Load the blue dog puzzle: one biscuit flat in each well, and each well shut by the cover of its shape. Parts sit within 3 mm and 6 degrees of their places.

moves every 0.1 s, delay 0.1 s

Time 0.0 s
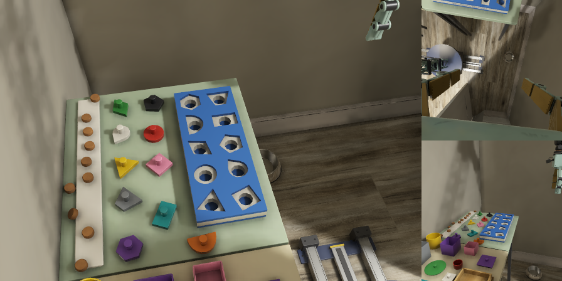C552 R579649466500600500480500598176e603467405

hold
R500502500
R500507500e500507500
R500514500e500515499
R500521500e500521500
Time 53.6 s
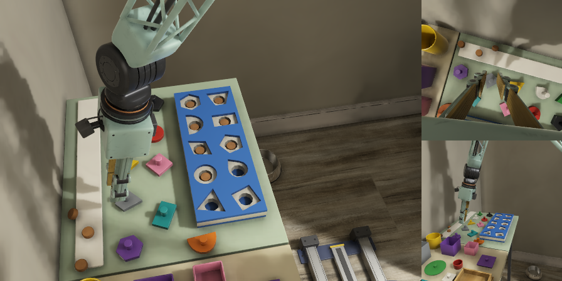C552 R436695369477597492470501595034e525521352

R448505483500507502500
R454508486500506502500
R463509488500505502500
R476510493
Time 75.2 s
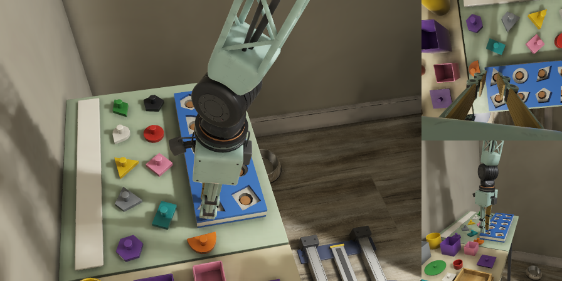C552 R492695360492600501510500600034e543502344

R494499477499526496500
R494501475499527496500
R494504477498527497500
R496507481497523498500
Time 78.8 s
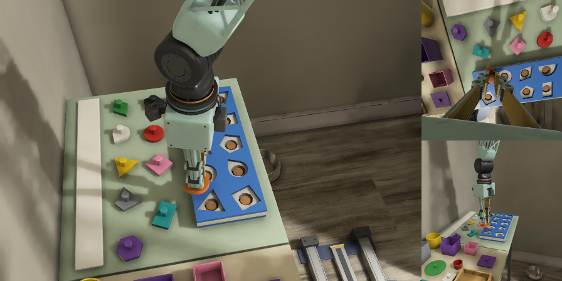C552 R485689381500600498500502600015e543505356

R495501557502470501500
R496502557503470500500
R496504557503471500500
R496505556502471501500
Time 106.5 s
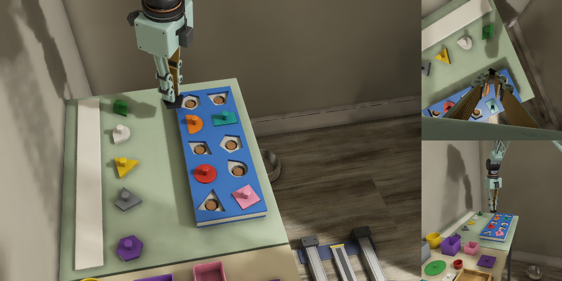C552 R471687436498600501537500593015e541521384

R542496467499490498500
R542499468499490498500
R541502468498490497500
R541505468498490497500
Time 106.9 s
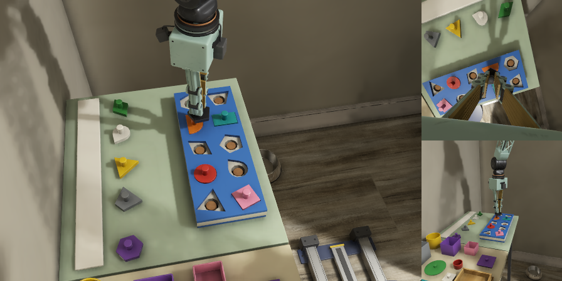C552 R489687422498600501523499597015e550510378

R539509469498490498500
R533513474499491499500
R524515481499493498500
R513514489499496498500
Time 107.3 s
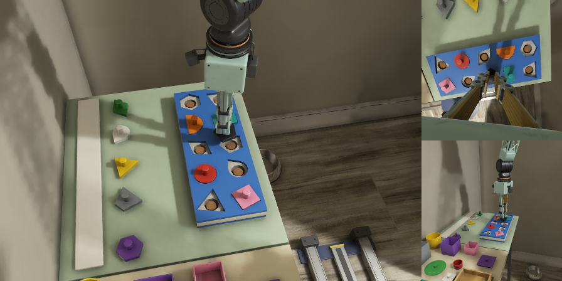C552 R503691412499600501510499600015e553506375

R505512495499498498500
R501507499499499499500
hold
hold
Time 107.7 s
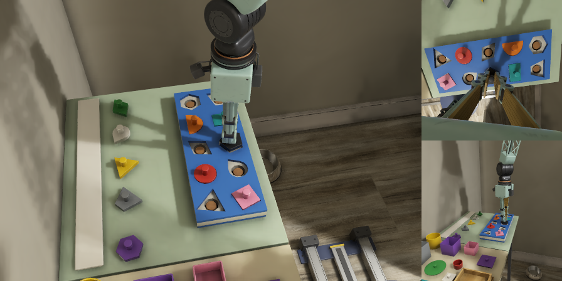C552 R504695411500600500508500600015e552508376

hold
R500504500
R500507500500501500500
R500508501
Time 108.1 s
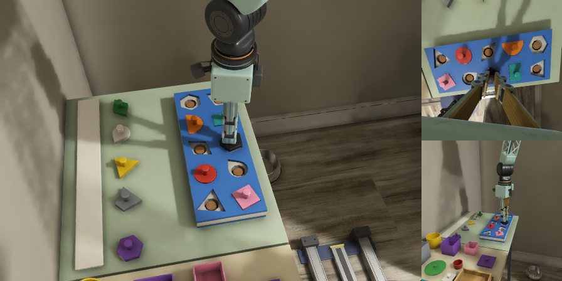C552 R504696411500600500508500600015e551509377

R500505501
R500503500
R500502500
hold
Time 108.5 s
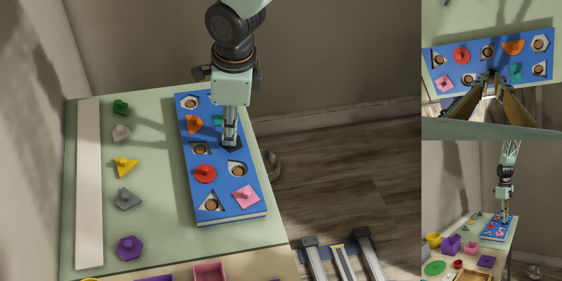C552 R504698411500600500509500600015e550510377

hold
R500501500500500500518
hold
hold
hold
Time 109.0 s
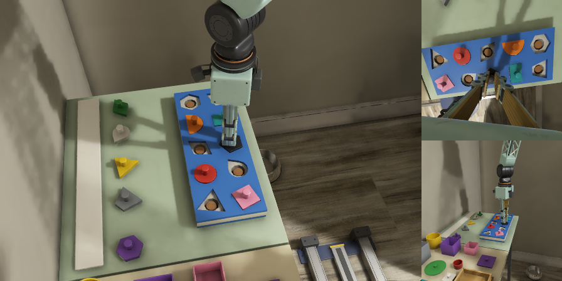C552 R504698411500600500509500600020e550510377

hold
hold
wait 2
R499492500
R494483499
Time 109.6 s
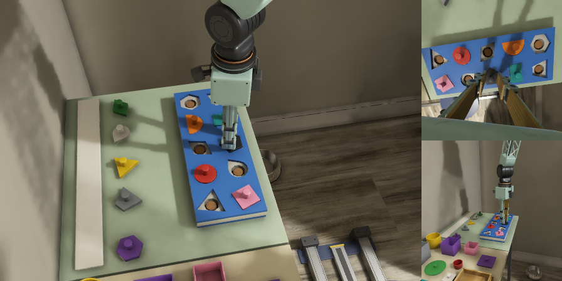C552 R504698411500600500509500600034e550509377

R478477496
R461480493500499500500
R449487490
R445494489
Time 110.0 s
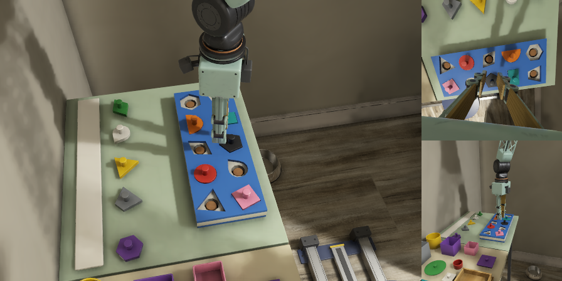C552 R493689409500600500508500600034e548508371

R443500489
R443503489
R443506489
R443508489500499502500
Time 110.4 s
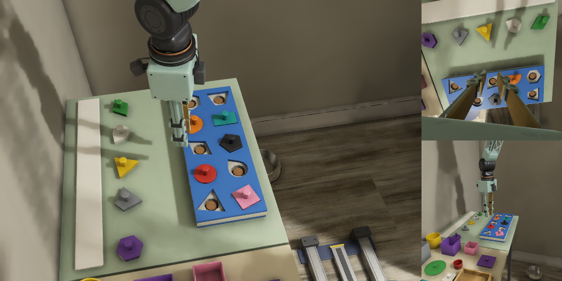C552 R470689404502600500508500600034e535517367

R443511489
R445513490
R452515491
R462514493
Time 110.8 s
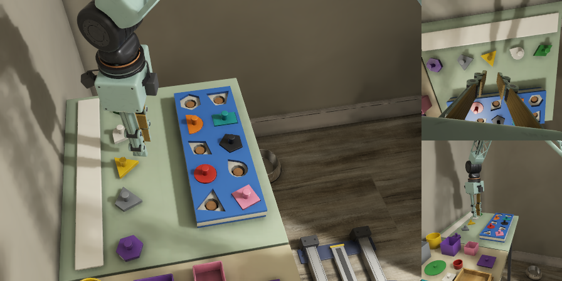C552 R447693399502600500507500600034e522529364

R476513496
R488512498
R497508499500499502500
hold
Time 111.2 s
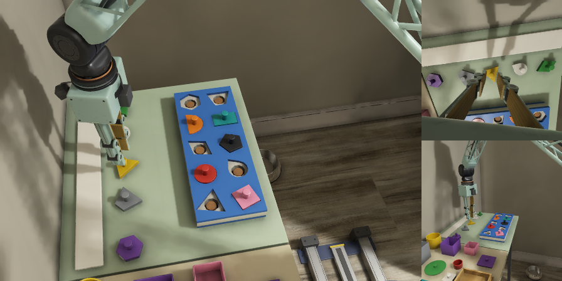C552 R438698397501600500507500600034e517534363

hold
hold
R500508500
R500515500
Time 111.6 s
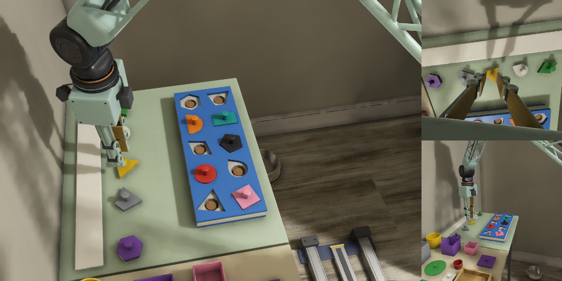C552 R438698397500600500506500600034e517534364

R500516500
R500511500
R500505500
R500503500
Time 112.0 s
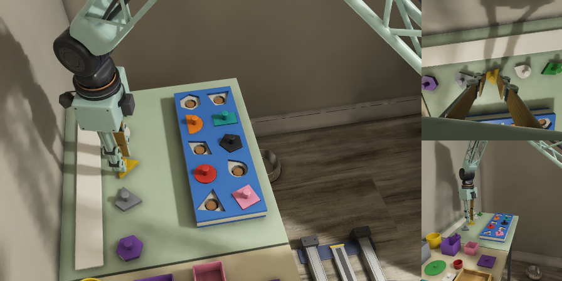C552 R438704397500600500506500600034e515537364

R500500500
hold
hold
hold
R500500500500500500479
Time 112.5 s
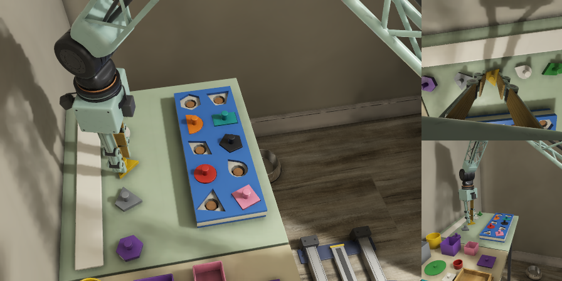C552 R438704397500600500506500600034e515537364

hold
hold
hold
hold
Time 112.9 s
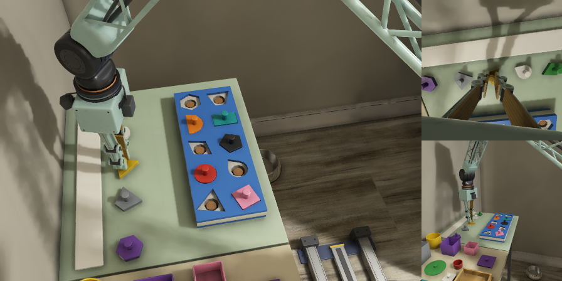C552 R438704397500600500506500600016e515537364

hold
R500499500500500500495
R502494499500502500500
R506488496500504500500
R517485491500510500500
R528485485500515500500
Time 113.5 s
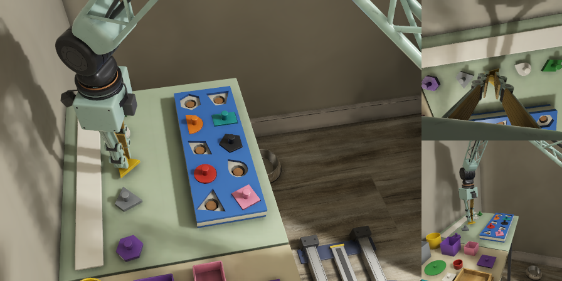C552 R441701395500600500513500599015e518533363

R536486481500517500500
R537487480500518499500
R538490479499519498500
R538492479498519497500
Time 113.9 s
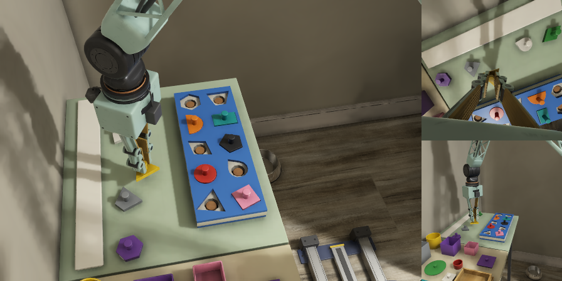C552 R457695387498600501539500592015e528520358

R538493480499518498500
R539493480499518498500
R539494479499519498500
R539495479499519498500
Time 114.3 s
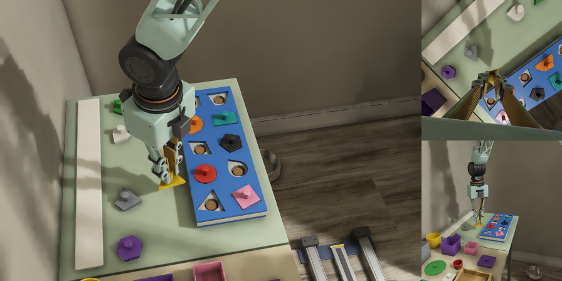C552 R473693379498600501563500578015e536510354

R539497479499518498500
R538498480499518498500
R534501482499516498500
R527503486499513498500
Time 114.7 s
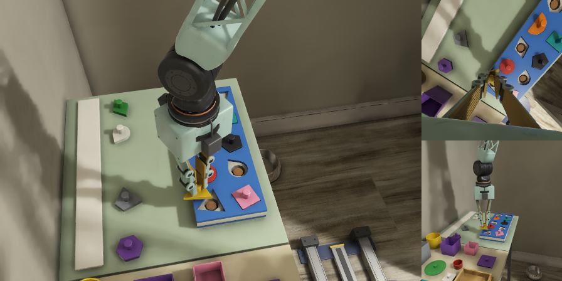C552 R489692371499600501581500559015e543504350

R516507491499508498500
R507508496499504499500
R501506499
hold
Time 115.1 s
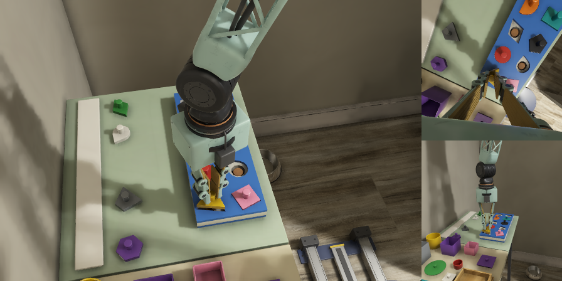C552 R493694368500600500585500552015e542504350

hold
R500503500
R500507500
R500508500
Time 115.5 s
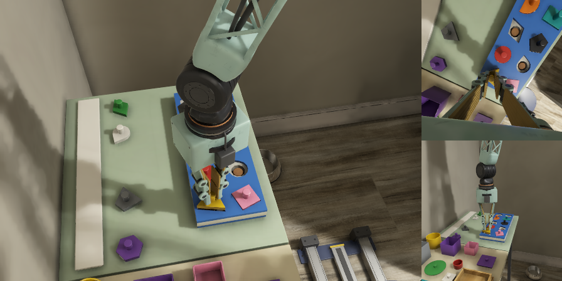C552 R493696368500600500585500552015e541505350

R500506500
R500503500
R500502500
hold
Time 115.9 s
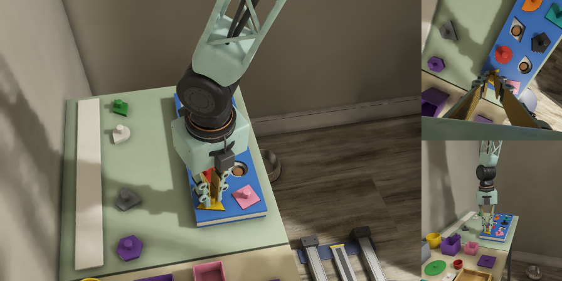C552 R493698368500600500585500552015e540506351

hold
R500501500500500500518
hold
hold
hold
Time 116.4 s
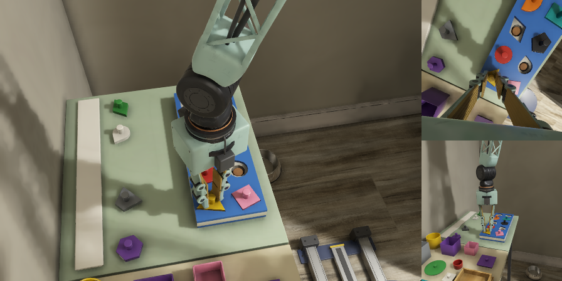C552 R493698368500600500585500552034e540506351

hold
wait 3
R500488500
R497477500
R482475502
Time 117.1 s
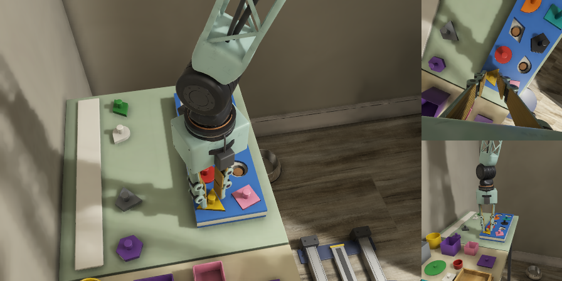C552 R493693368500600500585500552034e543503349

R464484505
R451494506
R448500507
R446506507
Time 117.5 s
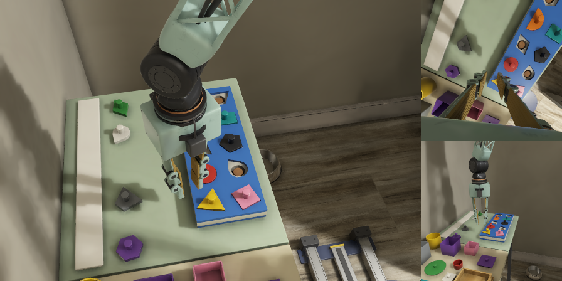C552 R475689370501600500585499552034e538507348

R446508507
R447510506
R449512507
R456514506
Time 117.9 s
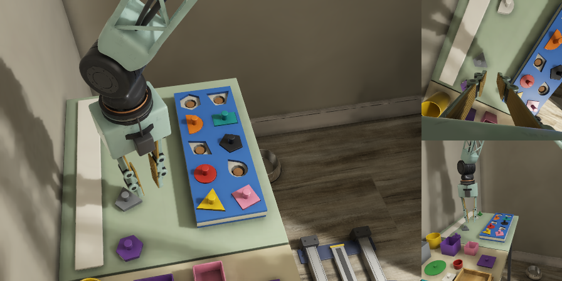C552 R453692372502600500585498553034e526519349

R465515505
R479514502
R491511501
R498507500
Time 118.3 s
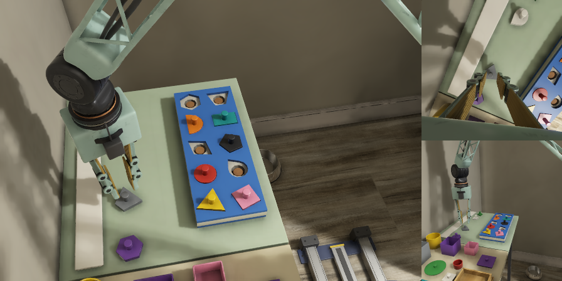C552 R444698373502600500585499552034e519526350

hold
hold
hold
R500507500
